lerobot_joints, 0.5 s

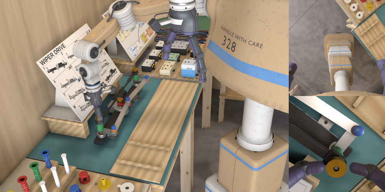R joints 76 45 -100 65 -67 -1 36, 422 -432 122, 0 0 -100, 28 96 0, 35, tips 0 -26 130, 0 26 131. L joints 152 -12 -125 78 -51 69 -85, 347 21 526, 0 0 -100, 0 -100 0, 126, tips 0 75 146, 0 -74 147. Torso joints 719. Base. Camera 802 607 915, -42 -73 -54, -84 54 -7
{"right_j1.pos": 75.9, "right_j2.pos": 45.3, "right_j3.pos": -100.4, "right_j4.pos": 64.6, "right_j5.pos": -67.1, "right_j6.pos": -0.5, "right_j7.pos": 36.3, "right_grip.pos": 28, "right_thumb_x.pos": 0.0, "right_thumb_y.pos": -26.1, "right_thumb_z.pos": 129.9, "right_index_x.pos": 0.0, "right_index_y.pos": 25.9, "right_index_z.pos": 130.5, "left_j1.pos": 152.1, "left_j2.pos": -12.2, "left_j3.pos": -124.5, "left_j4.pos": 77.7, "left_j5.pos": -51.3, "left_j6.pos": 68.8, "left_j7.pos": -84.6, "left_grip.pos": 100, "left_thumb_x.pos": 0.0, "left_thumb_y.pos": 74.6, "left_thumb_z.pos": 146.0, "left_index_x.pos": 0.0, "left_index_y.pos": -74.0, "left_index_z.pos": 146.6, "t1.pos": 719.3, "forward.pos": 0.0, "left.pos": 0.0, "turn_left.pos": 0.0}

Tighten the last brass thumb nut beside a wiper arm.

{"right_j1.pos": 82.9, "right_j2.pos": 44.1, "right_j3.pos": -116.0, "right_j4.pos": 67.9, "right_j5.pos": -58.9, "right_j6.pos": 6.1, "right_j7.pos": -24.3, "right_grip.pos": 28, "right_thumb_x.pos": 0.0, "right_thumb_y.pos": -26.6, "right_thumb_z.pos": 130.2, "right_index_x.pos": 0.0, "right_index_y.pos": 25.4, "right_index_z.pos": 130.4, "left_j1.pos": 152.0, "left_j2.pos": -12.1, "left_j3.pos": -124.4, "left_j4.pos": 77.8, "left_j5.pos": -51.3, "left_j6.pos": 68.6, "left_j7.pos": -84.5, "left_grip.pos": 100, "left_thumb_x.pos": 0.0, "left_thumb_y.pos": 74.6, "left_thumb_z.pos": 146.0, "left_index_x.pos": 0.0, "left_index_y.pos": -74.0, "left_index_z.pos": 146.6, "t1.pos": 720.2, "forward.pos": 0.1, "left.pos": 0.0, "turn_left.pos": 0.0}
